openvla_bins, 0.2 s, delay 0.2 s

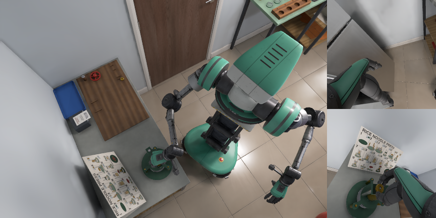R -29 320 1312, 5 38 93, -98 18 -3, 20, tips 15 30 123, 24 64 125, 6 65 125, -10 43 56, -22 42 51. L 650 498 1370, 6 37 93, 49 -82 30, 96, tips 15 12 123, 21 -101 126, 4 -106 126, -13 -107 122, -28 -104 102. Base. Camera 1609, -5 -39 -92

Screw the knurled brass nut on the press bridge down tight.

128 128 127 124 101 60 64 128 126 128 128 130 128 128 130 128 128 128 128 128 128 128 128 128 128 128 128 128 255 128 128 128 128 128 128 128 128 128 128 128 128 128 128 128 128 128 128
